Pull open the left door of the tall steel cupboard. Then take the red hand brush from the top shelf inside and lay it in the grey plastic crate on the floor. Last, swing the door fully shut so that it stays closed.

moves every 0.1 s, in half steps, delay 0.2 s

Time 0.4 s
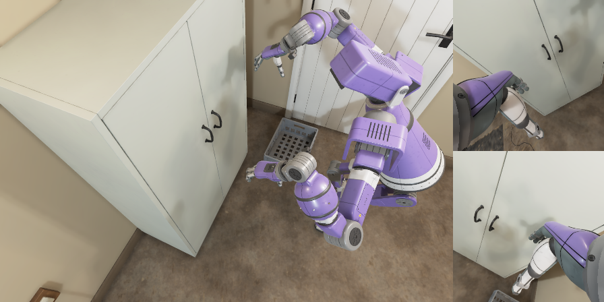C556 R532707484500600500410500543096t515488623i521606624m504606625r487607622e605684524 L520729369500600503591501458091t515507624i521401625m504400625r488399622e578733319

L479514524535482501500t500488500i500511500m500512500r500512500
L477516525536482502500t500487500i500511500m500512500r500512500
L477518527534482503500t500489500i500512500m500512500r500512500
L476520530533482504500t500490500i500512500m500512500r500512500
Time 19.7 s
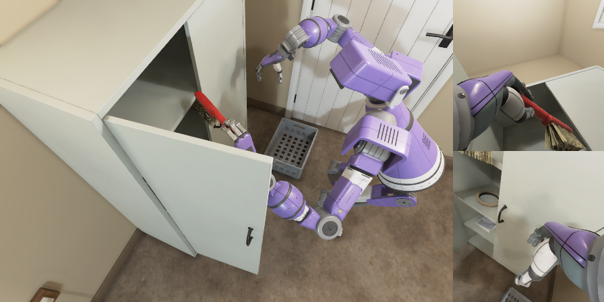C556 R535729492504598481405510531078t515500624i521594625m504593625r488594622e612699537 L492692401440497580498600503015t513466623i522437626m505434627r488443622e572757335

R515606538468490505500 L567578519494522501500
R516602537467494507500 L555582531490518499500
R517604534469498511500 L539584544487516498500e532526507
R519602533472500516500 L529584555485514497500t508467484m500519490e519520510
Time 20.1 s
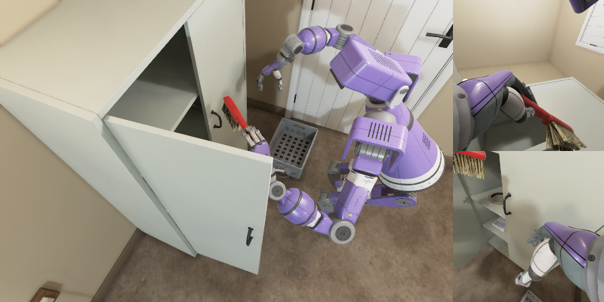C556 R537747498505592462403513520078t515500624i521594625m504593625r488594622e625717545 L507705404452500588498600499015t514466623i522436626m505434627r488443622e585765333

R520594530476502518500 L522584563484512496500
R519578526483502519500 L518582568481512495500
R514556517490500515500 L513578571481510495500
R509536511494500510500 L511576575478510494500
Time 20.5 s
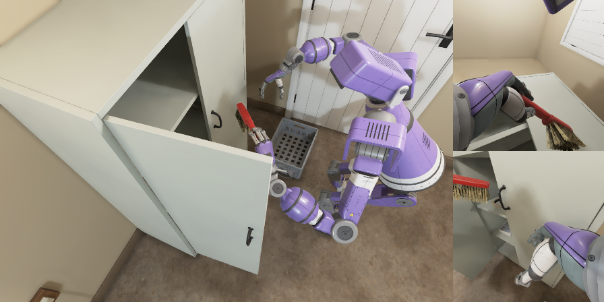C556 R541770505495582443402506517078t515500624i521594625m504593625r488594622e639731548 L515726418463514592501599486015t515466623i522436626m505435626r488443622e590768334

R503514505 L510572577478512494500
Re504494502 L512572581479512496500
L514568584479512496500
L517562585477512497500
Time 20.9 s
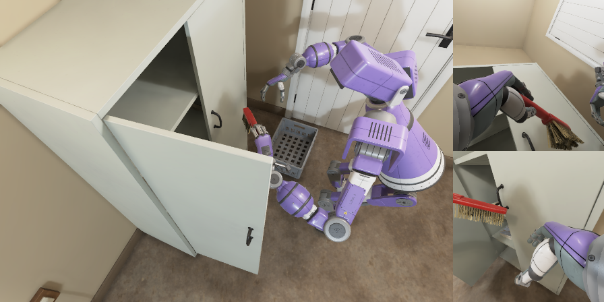C556 R543777507490579440401500517078t515500624i521594625m504593625r488594622e645735548 L518743434472530591504595469015t517466623i522436626m504436626r488443622e585766335

L521556585477514497500
R500500500 L527552586479518496500
R500500500498500501500 L537546589477520497500e442486543
L544536585478522499500e444484546
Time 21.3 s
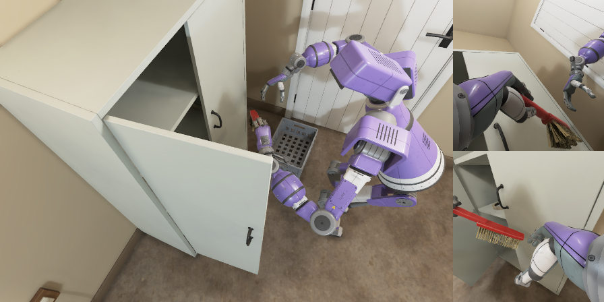C556 R543777507490579440401500517078t515500624i521594625m504593625r488594622e645734548 L523758453482546587502588453015t517467623i522436626m504436626r488443622e574764340

L552524574483522498500e449480543
L553514564486522499500e454480540
L541506543491518501500e469486530
L526500524496512500500e480492518
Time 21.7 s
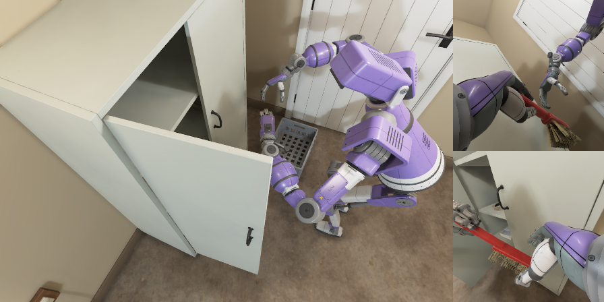C556 R543777507489579439401500517078t515500624i521594625m504593625r488594622e645734548 L533766469497559580495580441015t517467623i522436626m504436626r488443622e562760349

L513498511e493496508
hold
L500496500
hold
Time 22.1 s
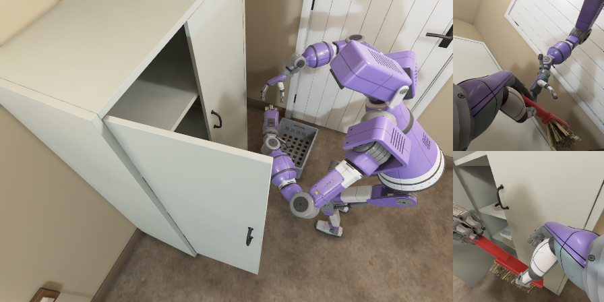C556 R543777507489579439401500517078t515500624i521594625m504593625r488594622e645735548 L538767474503563578490578438015t518467623i522436626m504437625r488443622e557757353

Lt503467485i498529487m500516492
hold
hold
L499496503
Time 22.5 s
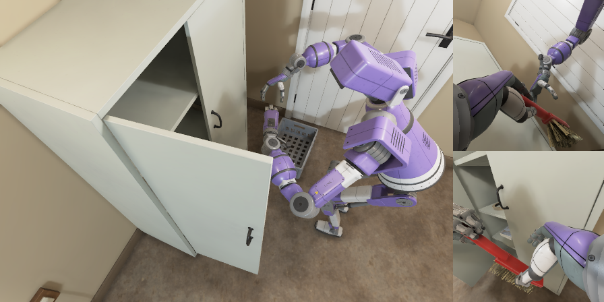C556 R543777507490579439401500517078t515500624i521594625m504593625r488594622e645734548 L538767474503563578490578438015t518467623i520436626m504437625r488443622e557757353

Lt502466484m502514493
hold
L502498499504500500500
hold
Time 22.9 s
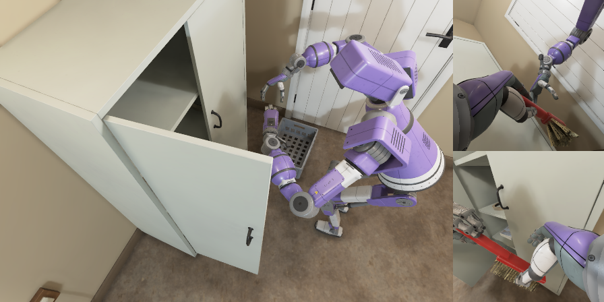C556 R543777507490579439401500517078t515500624i521594625m504593625r488594622e645734548 L538766475502562578491578438015t518467624i518436626m503438625r488443622e557757353

R499506494t500505500i500494500m500495500r500495500 L500500500502500499500t500466484
R496514486499498498500
R492526474499496498500t500505500i500493500m500495500r500495500
R488538463499494498500t500505500i500494500m500495500r500495500
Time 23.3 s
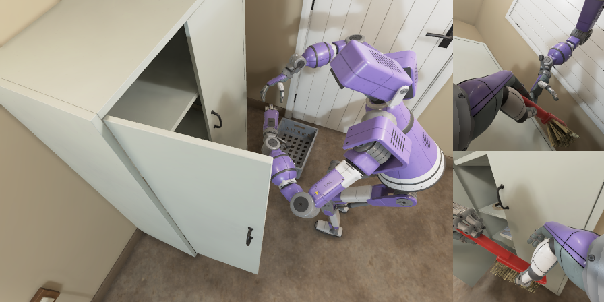C556 R543778506490579439401500516073t515503624i521591625m504591625r488592622e645735548 L538766475503562579491578439015t518467624i518436626m504438625r488443622e557758353

R490540462t500505500i500494500m500495500r500495500
R494534469t500505500i500494500m500495500r500495500
R497524479t500505500i500494500m500495500r500495500 Lt499466484i501529486
R499514487t500504500i500495500m500495500r500495500
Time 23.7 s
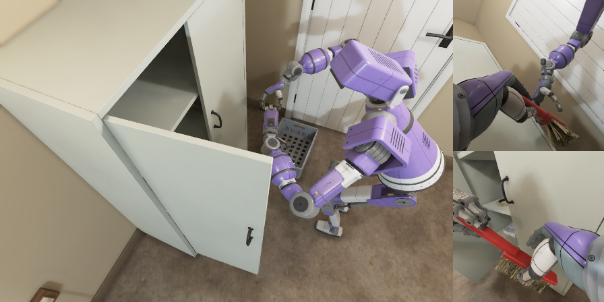C556 R541785499493578438401501513060t515508624i521583625m504585625r488586622e640738546 L538766475503562579491578439015t518467624i518436626m504438625r488443622e557758353

R499508494t500504500i500495500m500495500r500495500
R501504497t500504500i500495500m500495500r500495500 Li498527487
Rt500504500m500495500r500495500 Lt505466484i498525488m500517491
Rt500504500i500496500m500495500r500495500
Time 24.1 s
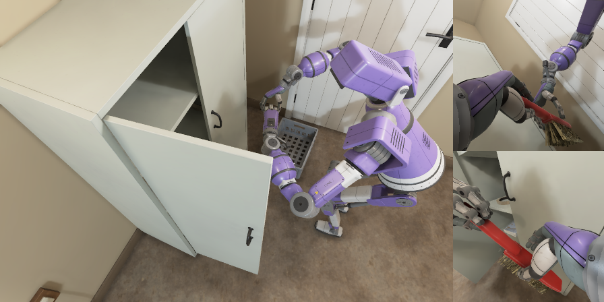C556 R540788497492578438401501513050t515513624i521577625m504580625r488580622e639740545 L538766475503562579491578439016t513468623i522438626m505436626r488443622e557758353

Rt500504500i500496500m500495500r500495500 Lt509466485i498524489m500519491
Rt500504500i500496500m500495500r500495500
Rt500504500i500501500m500495500r500495500 Lt510465484i502526488m500517492
Rt500504500m500495500r500495500
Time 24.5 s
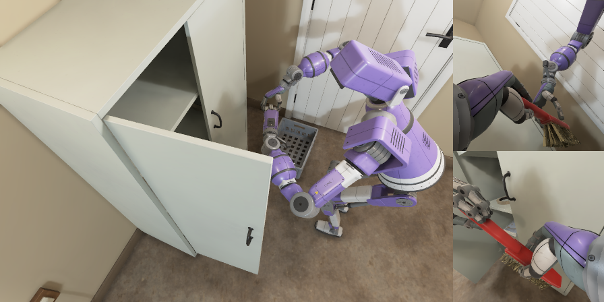C556 R540788497492578438401501513039t515518624i521572625m504573625r488574622e639741545 L538766475503562579491578439016t510468623i518439625m505436625r488443622e557758353

Rt500504500m500495500r500495500
Rt500501500i500499500m500499500r500496500
Rt501516496i500491498m500496498
Rt503532490i500482496m500492497r500496499
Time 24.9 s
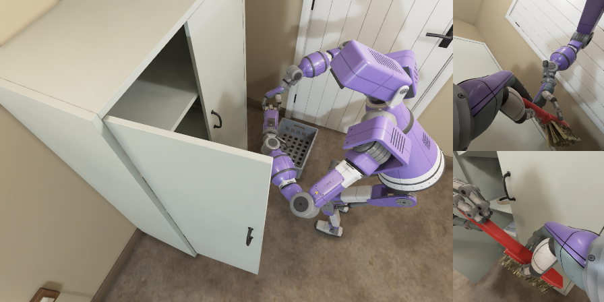C556 R540788497492578438401501513035t515520625i521573625m504569626r488568622e639741545 L538766475503562579491578439016t513469624i519439625m503437625r488443622e557758353

Rt504541483i499478493m500488495r500493498
Rt504539484i499480494
Rt504540484i499479494m501486495 L502498499
Rr501492498
Rt504540483i500479493
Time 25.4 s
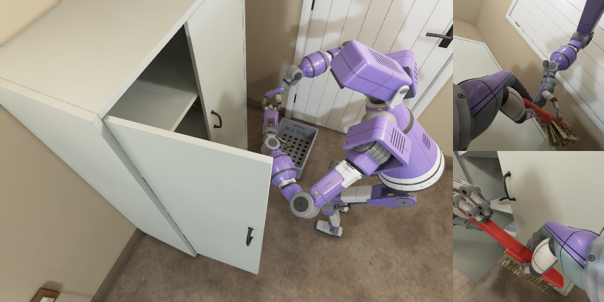C556 R540788497492578438401501513030t515524624i520569624m504568625r487568622e639741545 L538766475503562579491578439016t513469624i519438625m503437625r488443622e557758353

L500498500500500500500t504481494i501514495m501508497
Lt499500500i500501500m500501500
L501498497t500501500i500499500m500499500r500499500
L501498497t500501500i499498500m500498500r500498500
L501498497t500501499i499498499m500498499r500497500
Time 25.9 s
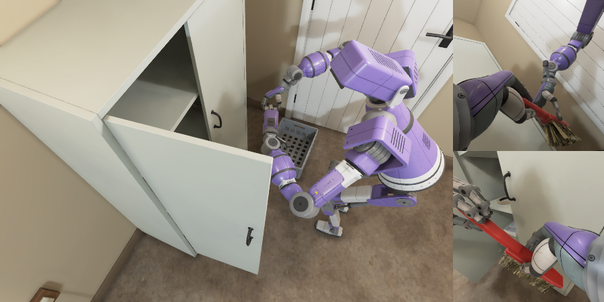C556 R540788497492578438401501513029t515523624i521568625m505568625r488567622e639741545 L538766474503562578491578438016t513469624i520438626m504437625r488443622e557757353

Lt500501500i500497500m500497500r500496500
L501498497t501508500i501492500m500492500r500487500
Lt502513500i501487500m500487500r500482500
L499494494t502512500i501487500m500488500
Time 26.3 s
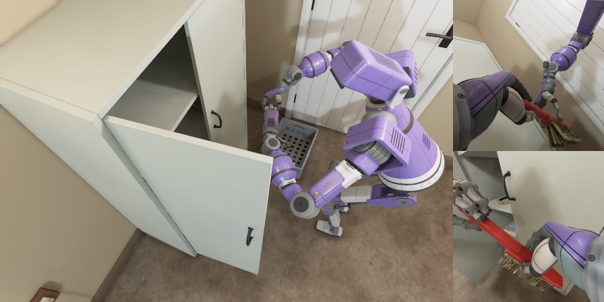C556 R540788497493578438401501513029t516523624i521568625m505568625r488567622e639741545 L538766474503562579491578439022t513472624i519435625m503434625r488440622e557757353

L496488486i501492500r500490500
R500502504 L494478473m501497500r500495500
R503510512 L491466461i501499500
R506522527 L491460452
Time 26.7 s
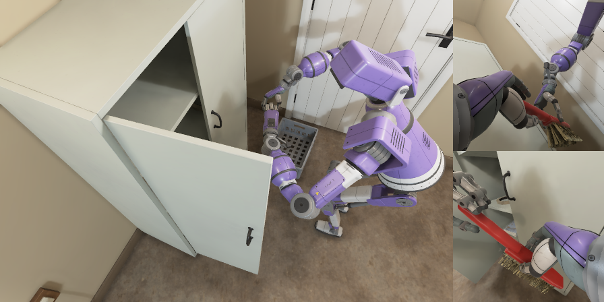C556 R540788497492578438401501513029t516523624i521568625m505568625r488567622e639741545 L538764473503562579491578439048t515485624i520422625m503421625r488423622e557756351

R509532539 L491456448503500498500
R515542549503502498500 L489456437507498492500
R524548553506504494500 L487460425513496486500
R537554557510510490500 L484464412519494480500
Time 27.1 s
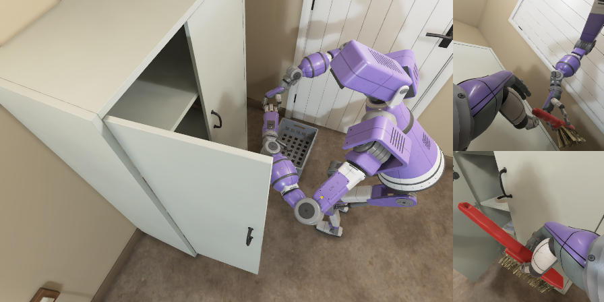C556 R541792500493578438401501513029t516523624i521568625m505568625r488567622e641742545 L536758464503562579491578439050t515486624i521421625m504420625r488420622e559750343

R548558555514514485500 L487472406524494477500
R560562556518516483500 L488476399527494475500e570514453
R565564553519518480500 L488480394529496474500
R567562549518516483500 L490484395529496474500
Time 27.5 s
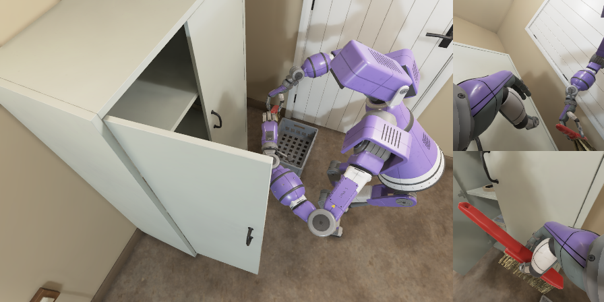C556 R549804514494583444402507520029t516523624i521568625m505568625r488567622e646743546 L534748445507550586504586449050t515486624i521421625m504420625r488420622e570749331

R569562548521514484500 L491486392529494474500
R571564547522510485500 L494488390529494474500e576516475
R568564546521504488500 L499488390527494475500e575518482
R564566546519496493500 L502490391526492478500
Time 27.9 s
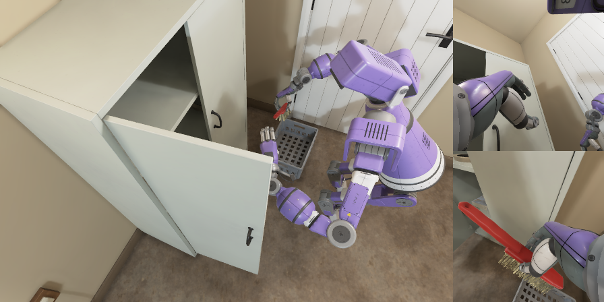C556 R561817524499589455406515531029t516523624i521568625m505568625r488567622e654742547 L532744426511533594520592466050t515486624i521421625m504420625r488420622e585751323

R566572547521488497500 L504490387525492479500
R563568545523482503500 L509490391521492481500
R564566546525476507500 L511490390520492482500
R564564551525476507500 L513488391519490485500
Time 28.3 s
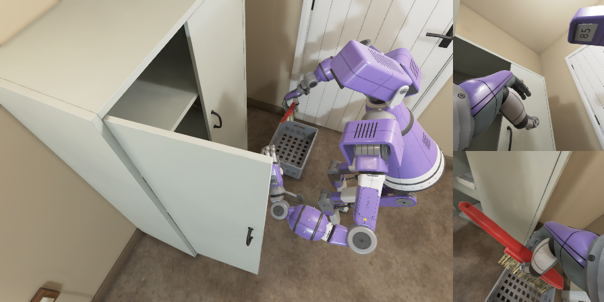C556 R577833536505596471407515533029t516523624i521568625m505568625r488567622e660743546 L532739400508510599538592488050t515486624i521421625m504420625r488420622e601753320

R565564553525478507500 L515488390517490486500
R564558551525482507500 L518488391515488487500
R558550545524486505500 L518488391514488488500
R546536536518490503500 L518488391510488490500
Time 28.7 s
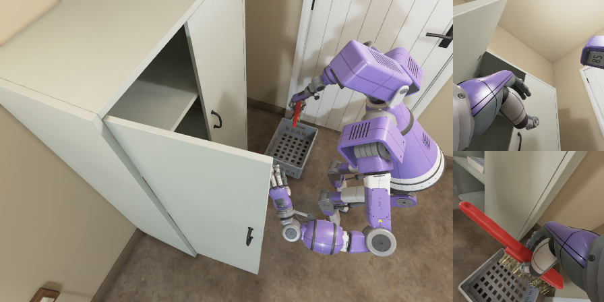C556 R589846546504599487402507521029t516523624i521568625m505568625r488567622e664745545 L534736380502498600548588501050t515486624i521421625m504420625r488420622e614752318

R531524526513496502500 L515488390510488490500
R515512514507498500500 L511486390509486488500
R507504505 L503484390507486489500
L494484393506486487500
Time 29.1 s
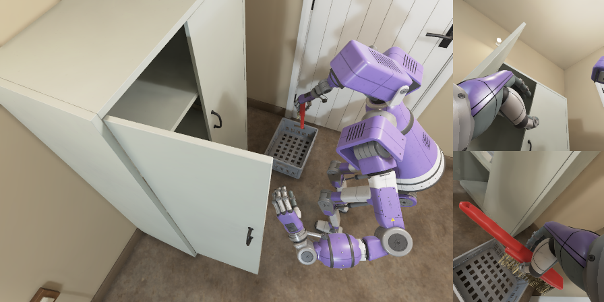C556 R601856556500600503401500512029t516523624i521568625m505568625r488567622e668750542 L538732354492489599555583514050t515486624i521421625m504420625r488420622e624749317

L483484394505484485500
L465484403504484484500
Rt501540483m500487495r501492497 L440484419505486481500
L418484438506488478500
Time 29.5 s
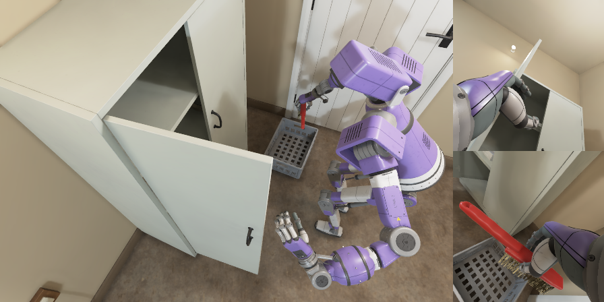C556 R602857556501600504401500511029t517523624i521568625m505568625r488566622e669750542 L537729330480486597560576523050t515486624i521421625m504420625r488420622e626744315

L405484455507490475500
L396484472504492475500
L391482487504494475500
L389480499502494476500
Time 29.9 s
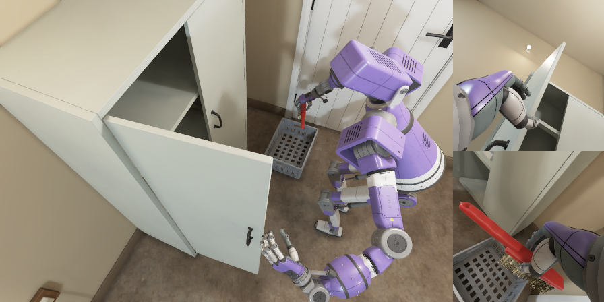C556 R602857556501600504401500511029t516523624i521568625m504568625r488566622e669750542 L521725316470486594569566531050t515486624i521421625m504420625r488420622e614738312

L388480509502494476500
L390478517502494476500
L391476523501496474500
L399474526500496477500
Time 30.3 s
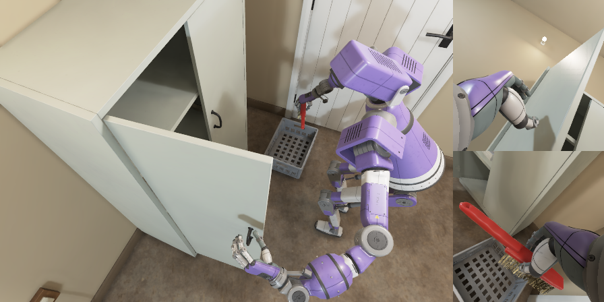C556 R602857556501600504401500511029t516523624i521568625m504568625r488566622e669750542 L501721315466489593577554534050t515486624i521421625m504420625r488420622e597730312

L414476527498496480500
L431480524498498485500
L453488515500498488500
L474492508500498493500
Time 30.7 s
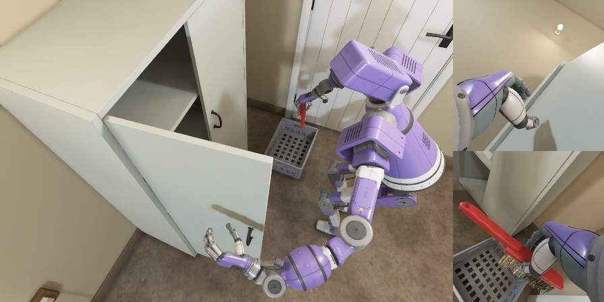C556 R602857556501600504401500511029t516523624i521568625m504568625r488566622e669750542 L478715320462495592584539537050t515486624i521421625m504420625r488420622e581721316

hold
L497500499
hold
hold
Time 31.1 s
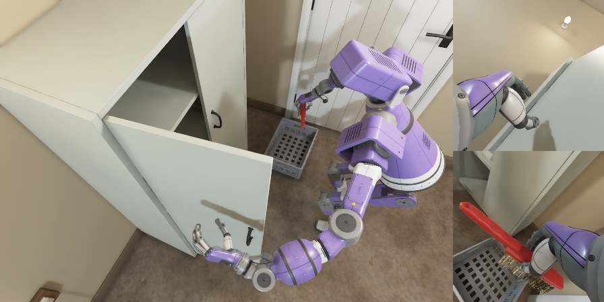C556 R602857556501600504401500511029t516523624i521568625m504568625r488566622e669750542 L471713322461497592586534537050t515486624i521421625m504420625r488420622e575718318

hold
hold
L501502497
L501504497
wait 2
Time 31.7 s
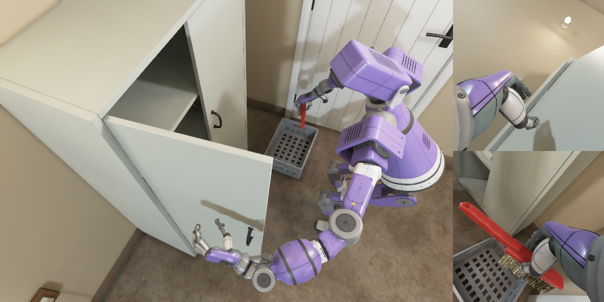C556 R602857556501600504401500511029t516523624i521568625m504568625r488566622e669750542 L471713322461497592586534537050t515486624i521421625m504420625r488420622e575718318

Rt500540483r500493498
hold
R500502500 L500504500
R500508500e504512500 L500512500e502512499
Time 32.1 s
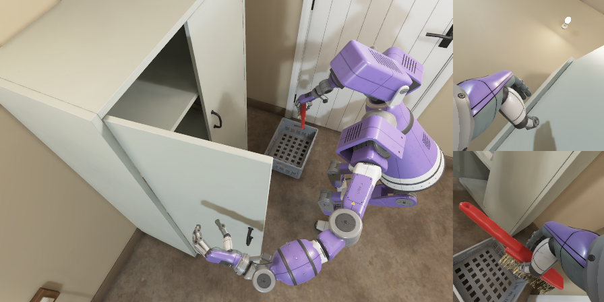C556 R602857556501600504401500511029t516523624i521568625m504568625r488566622e669750542 L471714322461497592586534537050t515486624i521421625m504420625r488420622e575717319

R500518500e506520499 L500520500e502524499
R503526498e504526500 L499526498e502532499
R500530500e503530501 L500530500500500500500e500536500
R500538500e501538502 L498540501e500542500
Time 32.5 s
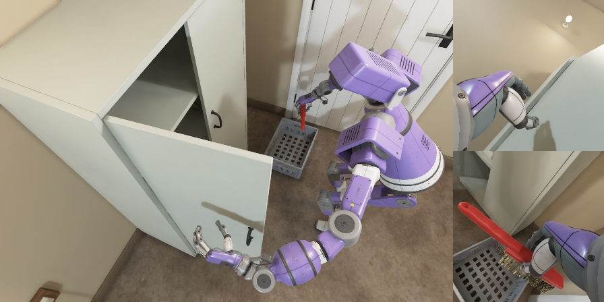C556 R602860556501600504401501511029t516523624i521568625m504568625r488567622e669753542 L471717322461498592586534537050t515486624i521421625m504420625r488420622e575720318

R500544500e500544500 L500548500e500548500
R499548503e497546499 L499548498e498546501
R500552500e495550499 L499552498e498546501
R500550500e497548499 L500552500e498548501
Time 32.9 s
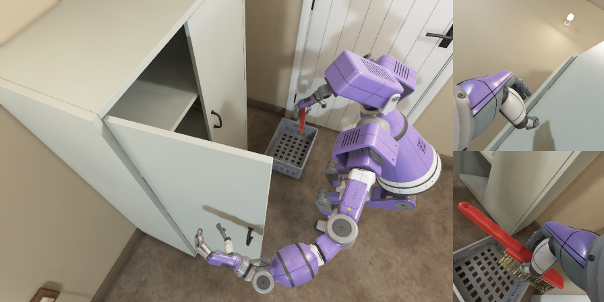C556 R602869556501600504401500511029t516523624i521568625m504568625r488567622e669761542 L471726322461498592586534537050t515486624i521421625m504420625r488420622e575729318

R500544500e500544500 L500546500e500550500
R501540502e503540501 L500542500e500548500
R500538500e503540501 L498540501e500546500
R500540500e503540501 L500542500e500548500
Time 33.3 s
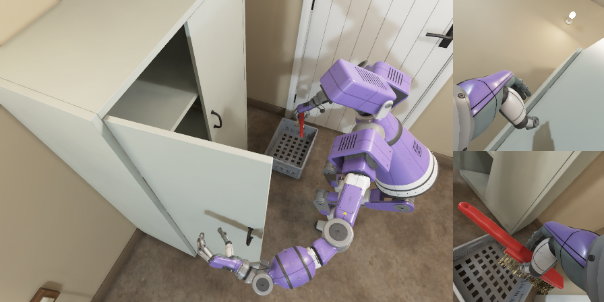C556 R602879556501600504401501511029t516523624i521568625m504568625r488567622e668771542 L471736322461498592586534537050t515486624i521421625m504420625r488420622e575739319

R500540500e501540502 L500540500e500546500
R501540502e501540502 L500542500e500548500
R500540500e504540502 L500542500499500498500e500550500
R498540501e504542502 L499542498e500552500
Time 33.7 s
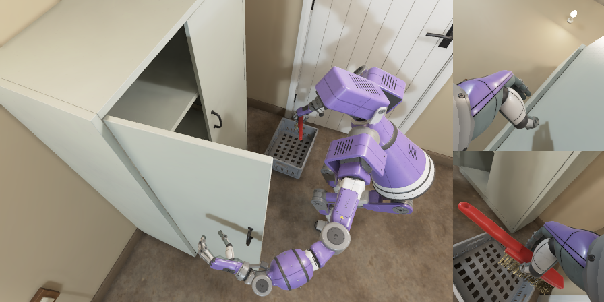C556 R602888556501600504401500511029t516523624i521568625m504568625r488567622e668780542 L471744322461498592586534537050t515486624i521421625m504420625r488420622e575749319

R500544500e501546502 L500546500e498554501
R500544500e501544502 L498544501e499554503
R500540500e503542501 L500540500e498550501
R500534500e504538502 L500536500e500546500
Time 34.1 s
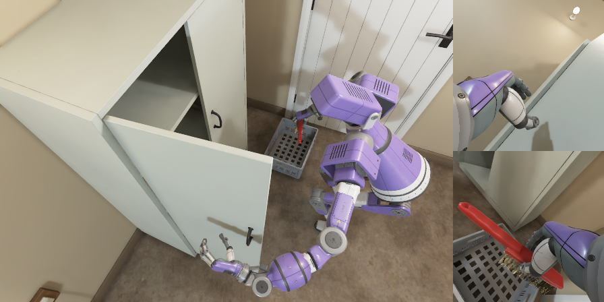C556 R602897556501600504401501511029t515523624i521568625m504568625r488567622e668789542 L470754322461499592587533537050t515486624i521421625m504420625r488420622e575760319

R500536500e504538502 L500538500e500546500
R498538501e504540502 L500540500e498548501
R500540500e504542502 L500540500e499550503
R500540500e504542502 L500540500e499550503
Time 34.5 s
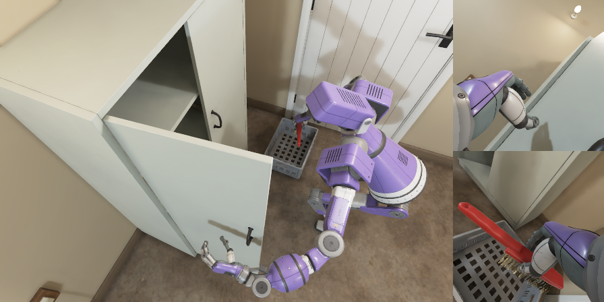C556 R602905556501600504401500511029t515523624i521568625m504568625r488567622e669798543 L470762322461498592587534537050t515486624i521421625m504420625r488420622e575770319

R500540500e504542502 L500542500e499552503
R500540500e504542502 L500544500e499552503
R498536501e504540502 L500538500e499548503
R500540500e504542502 L502540499e499548503
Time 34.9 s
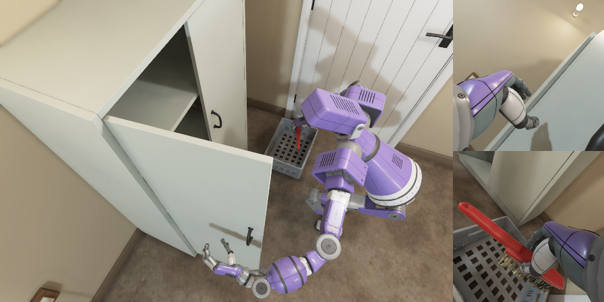C556 R602915556501600504401501511029t516523624i521568625m504568625r488567622e669807543 L470771322461499592587533537050t515486624i521421625m504420625r488420622e575781320

R498538501e504542502 L502540499e499550503
R498536501e504540502 L500538500e498548504
R498538501e501540502 L500538500501500502500e498548504
R498538501e501540502 L502540499e499546503
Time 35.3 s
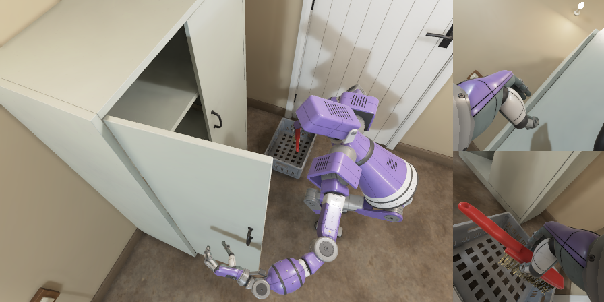C556 R602924556501600504401500511029t515523624i521568625m504568625r488567622e670816544 L470781322461499592587533537050t515486624i521421625m504420625r488420622e575792320

R500540500e501540502 L502540499e499546503
R500540500e500540500 L502540499e498544504
R498534501e500536500 L500536500e498540504
R498532501e500534500 L502534499e499536503
